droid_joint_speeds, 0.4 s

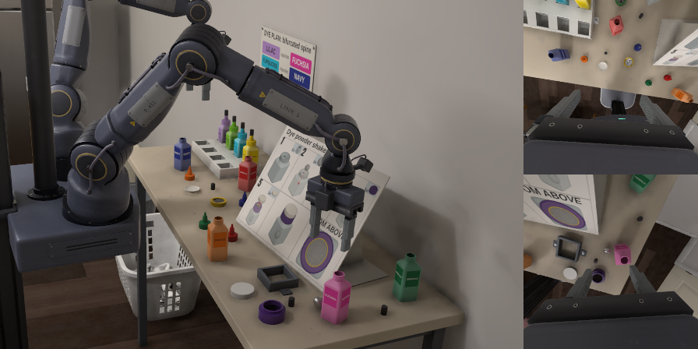R joints 36 30 -1 74 -17 65 -50, 440 -541 1016, -1 0 -100, 33 -94 0, 68. L joints -23 16 -1 94 -19 78 27, 423 140 1165, 0 0 -100, 0 -100 0, 110. Torso joints 584. Base. Camera -245 -1466 1582, 45 82 -36, 88 -47 6

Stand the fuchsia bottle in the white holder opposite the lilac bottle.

[0.13, 0.24, 0.01, -0.22, 0.04, -0.04, -0.18, 0.38, 0.00, 0.00, 0.00, 0.00, 0.00, 0.00, 0.00, 0.00, 0.000, 0.000, 0.000, 0.000]
